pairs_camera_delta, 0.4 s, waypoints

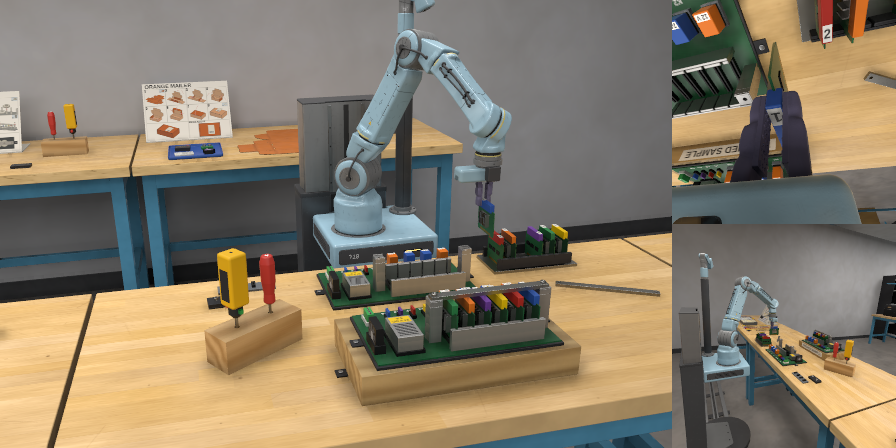R 370 -60 1635, 1 94 34, 98 -8 19, 11. Base. Camera 686, -2 -94 -33

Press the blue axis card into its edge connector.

position x=-83 y=+30 z=-48 rotation rx=-0.5 ry=-0.5 rz=+0.0 grip=-11 | base forward=+0 left=+0 turn_left=+0.0
